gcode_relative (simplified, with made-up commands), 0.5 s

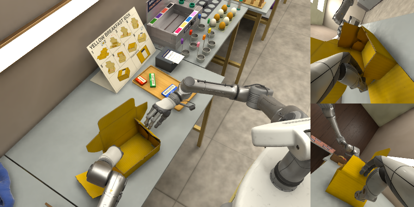R 592 -100 896, 6 71 -70, 11 69 71, 54, tips 13 15 134, 25 84 135, 7 87 135, -11 44 71. L 637 134 847, 50 -4 -86, -7 99 -9, 0, tips 18 -42 122, 20 -55 123, 7 -49 67, -11 -47 60. Base. Camera 108 433 1969, 41 -47 -78, -75 -66 0

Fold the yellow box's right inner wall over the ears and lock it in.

T1 G91 G1 X1.0 Y23.1 Z-4.6 A-1.3 B0.3 C0.2 S55.2
T1 M100 (index) 0.7 -0.1 -0.2
T1 M100 (middle) 0.3 -1.4 0.0
T2 G91 G1 X0.1 Y0.3 Z-0.1
T2 M100 (thumb) 0.0 0.1 0.9
